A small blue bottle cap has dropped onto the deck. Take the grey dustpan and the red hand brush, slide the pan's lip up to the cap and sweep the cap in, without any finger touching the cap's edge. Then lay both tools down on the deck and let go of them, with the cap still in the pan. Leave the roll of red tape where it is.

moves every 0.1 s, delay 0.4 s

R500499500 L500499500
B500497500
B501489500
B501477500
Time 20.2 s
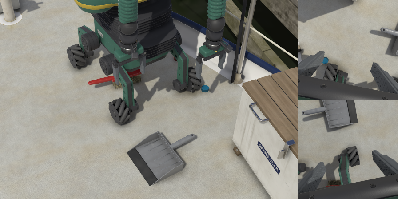C547 R484847605500600500415500448110e481700606 L570863630500600500415500448110e563719646

B502465500
B503456500
B503448500
B503442499
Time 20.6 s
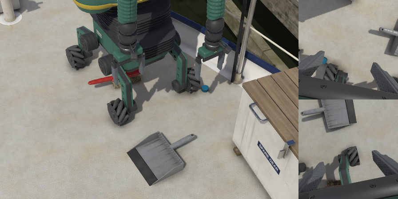C547 R482846604499600500415499448110e480700605 L568864628499600500415499448110e561719645

B503438499
B504435500
B504435500
B504436499
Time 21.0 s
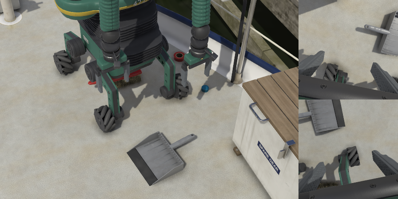C547 R465847592500600500415500448110e465700594 L551864617500600500415500448110e546719634

B503440499
R500498501 B503446500
R500498501 B502454500
B502462499
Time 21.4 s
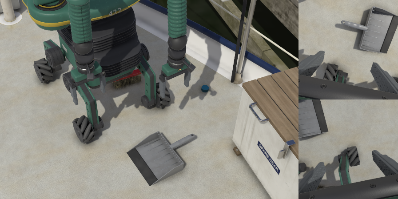C547 R441847575500600500415500448110e442700578 L528863600500600500415500448110e523719618

B502472499
B501484500
hold
hold
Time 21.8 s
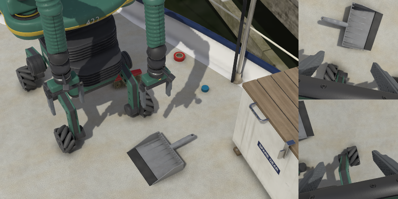C547 R422847563500600501415501448110e422700565 L509863587500600501415501448110e503719604

hold
hold
L499498500
hold
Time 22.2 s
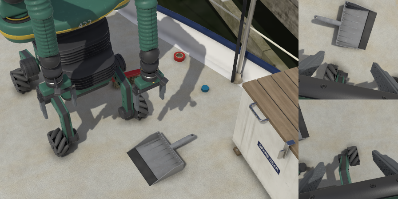C547 R417847560500600500415500448110e415700561 L504863584500600500415500448110e497719600

hold
hold
R501499500500500500460 L502499500499502500460
R502500499 L504499500499505499500
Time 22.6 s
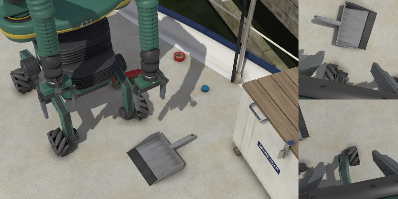C547 R418847560500600500415500448110e415700561 L504863584500600500415500448110e496719600

R503501497499499499500 L508499500498510499500
R505501495498498499500 L512499500497514499500
R507502493497498499500 L515500499496517499500
R509503492497498498500 L517500499496519498500
R511504490497497498500 L517499499496520498500
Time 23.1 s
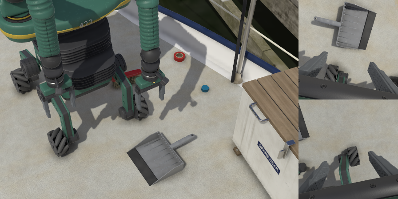C547 R418847559500600500415500448086e415700560 L505863584500600499413500451089e497719600

R513505488496496497500 L516499499496520499500
R515506487496496497500 L516500499496519500500
R516506485496496497500 L516500499495519500500
R517507484495495497500 L516499499495519500500
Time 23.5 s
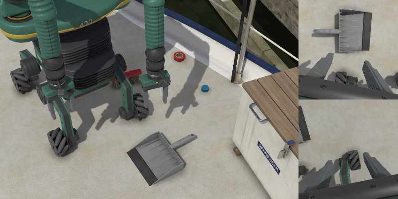C547 R421848557502600497416500446070e416702560 L511864584501600495404500472070e503719603

R517507484495495496500 L516499499495519500500
R517507484495496496500 L516500499496519500500
R517506485496496496500 L515500500496520501500
R517506485496496496500 L515499500496520502500
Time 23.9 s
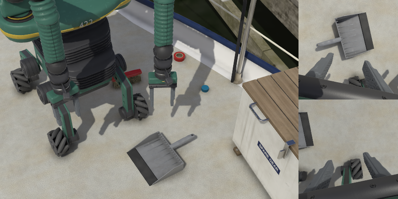C547 R427851551506600492419500441070e418705559 L518864583500599488400500500070e512720609

R517507484495496496500 L515499500496519502500
R517507484495495496500 L515499499495519502500
R517506485496495496500 L514500499495519502500
R515505486496496496500 L515499500496519502500
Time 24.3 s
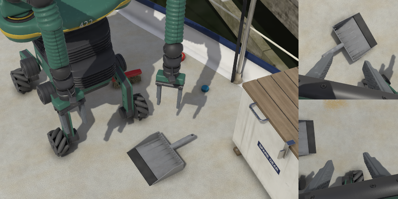C547 R434855544511598486423500436070e420710557 L524865582495598483404500529070e523723618

R514505487496496496500 L515499500496519502500
R512505489497497496500 L515499501496519503500
R510504491498498497500 L514499501497519503500
R508502492498498498500 L513499500497518503500
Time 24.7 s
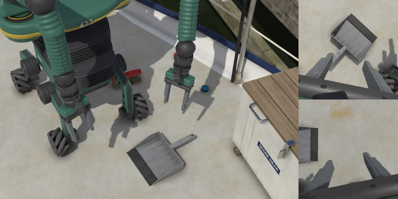C547 R441858537517597481428500431070e420714554 L530865582487597480416500554070e535730633

R506501494498498498500 L512499500498516503500
R504500496 L509499500498512502500
R502500498 L505499500499508501500
hold
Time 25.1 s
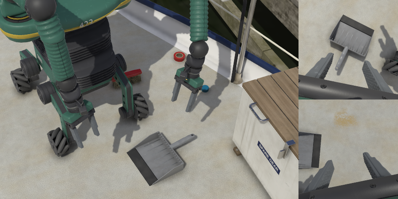C547 R446861532523595478431500428070e419718552 L537865582477595480434500575070e541740645

hold
hold
hold
hold
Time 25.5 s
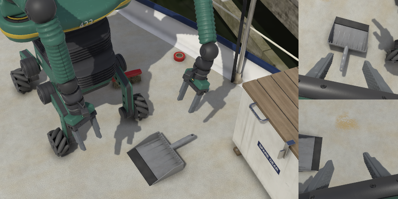C547 R448861531525594477432500426070e419720552 L541865582470594483449500586070e542747648

L499497500
R499498500
hold
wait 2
R499500501 L499499500
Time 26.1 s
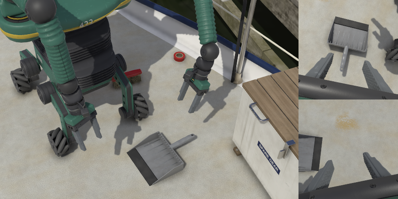C547 R448861531525594477432500427070e419720552 L541865582470594483450500587070e542747648

R499504501e498506499 L500503500e500507501
R500510500e498512499 L500509500e500513501
R500516500e499518500 L499516500e500519500
R500521500e500523500 L499521500e500523499
R499526500e501528499 L499526501e500528499
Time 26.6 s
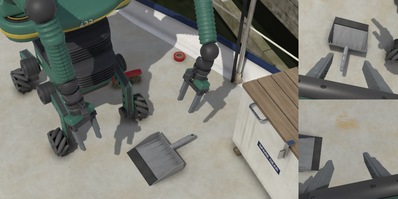C547 R448862531525594477432500426070e419720551 L541865582470594483450500587070e542747648

R499528500e501530498 L500527500e499529499
R499525500e501527499 L500524500e499526499
R500521500e500523500 L500521500e500523499
R500521499e500523500 L500521500e500524499
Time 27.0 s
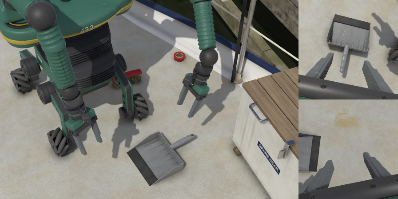C547 R448870531525594477432500426070e419727551 L541874582470594483450500586070e542754648

R500522500e500524500 L500521500e500524499
R500521500e500523500 L499521500e500524500
R500520500e500522500 L499520500e500523500
R499521500e501523500 L500521500e500523500
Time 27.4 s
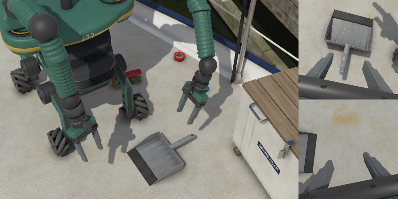C547 R448881531525594477432500426070e419738551 L541885582470594483450500587070e542765647

R499521500e501523500 L500520500e500523499
R500520500e500522500 L500520500e500522500
R500520500e500522500 L500520500e500522500
R500521500e500523500 L500520501e500523500
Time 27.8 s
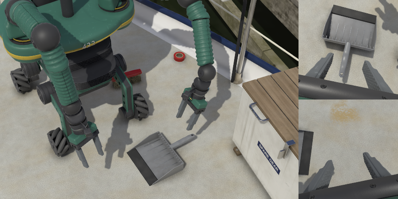C547 R448890531525594477432500427070e419748551 L541894582470594483450500586070e542775648

R500519500e500522500 L500519500e500522500
R500516500e499518501 L500515500e500519501
R499510500e499512501 L500509500e500513501
Re500506501 L500503500e500506500
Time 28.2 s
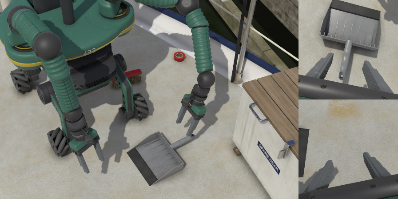C547 R448900531525594477432500427070e419757551 L541903582470594483450500586070e542784647

R500500500
hold
hold
hold
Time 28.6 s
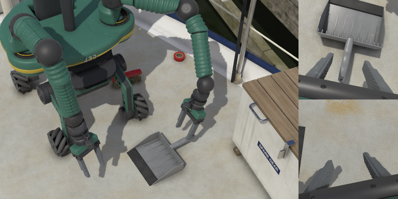C547 R448906531525594477432500427070e419764551 L541909582470594483450500586070e542792648

L498504499
L496511498
L492522496
L490531493
L488536492
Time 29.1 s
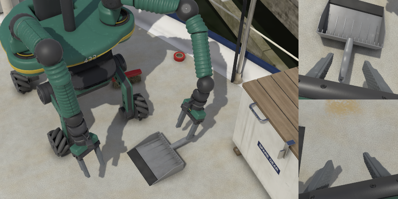C547 R448906531525594477432500426070e419764551 L541909582470594483450500587070e542792648

L489534493499500499500
L492525495
L495516496
L498507498
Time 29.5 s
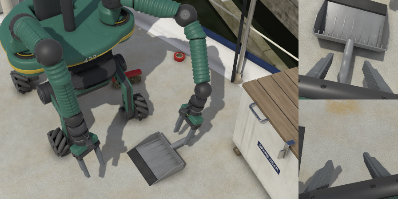C547 R448906531525594477432500427070e419764551 L538918580470594483450499587070e541799644

hold
hold
hold
L499498500500500500460
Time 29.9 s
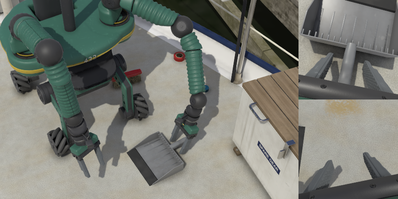C547 R448906531525594477432500426070e419764551 L535930578470594483450500587070e537809640

L499498500500500500460
L500498500500500500460
L500499500500500500460
L500499500500500500464
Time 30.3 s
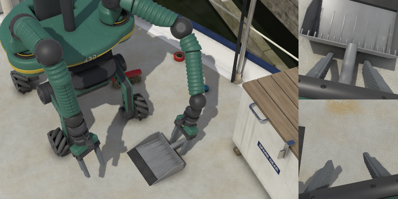C547 R448906531525594477432500427070e419764551 L534931578471594482450500587070e537809640

hold
hold
hold
L500495500
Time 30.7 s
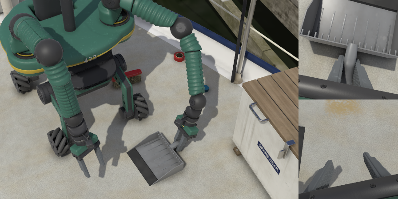C547 R448906531525594477432500427070e419764551 L534931578470594483450500587022e537809640

L500490500
L499479500
L500466500
L500456500
L500451500500499501500
L499455501500495501500
